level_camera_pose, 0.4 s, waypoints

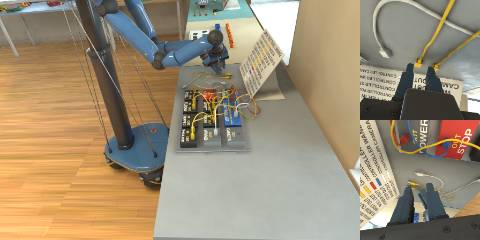R 162 611 1269, 16 87 46, -96 24 -13, 25. L 185 756 1506, 60 77 -22, 26 6 96, 25. Base. Camera 807, -6 60 80, 100 9 0
R541653567516587546404524487025 L546689627560577478526506596025 B500500500

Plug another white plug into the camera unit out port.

L557695623561576479533500594025
